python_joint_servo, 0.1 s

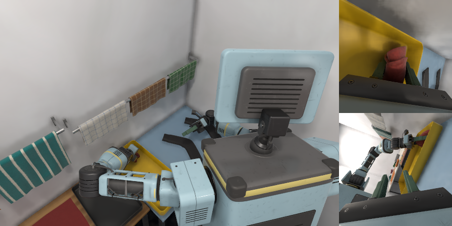R joints 70 -1 -50 43 126 -85 141, 483 111 171, -46 89 0, 48 25 -84, 41. L joints 101 74 -121 100 59 -16 88, 498 424 33, 57 -22 -79, 48 -69 54, 43. Torso joints 463. Base. Camera -265 391 1099, 70 -17 -70, -21 -98 2
right.servo_j([1.230, -0.025, -0.864, 0.745, 2.207, -1.482, 2.461])
right.gripper.move(0.041)
left.servo_j([1.758, 1.292, -2.105, 1.739, 1.037, -0.273, 1.542])
left.gripper.move(0.043)
torso.move(0.463)
base.move(0.000, 0.000, 0.000)

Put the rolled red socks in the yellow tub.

right.servo_j([1.231, -0.023, -0.864, 0.752, 2.207, -1.479, 2.466])
left.servo_j([1.783, 1.293, -2.127, 1.745, 1.045, -0.278, 1.541])
left.gripper.move(0.048)
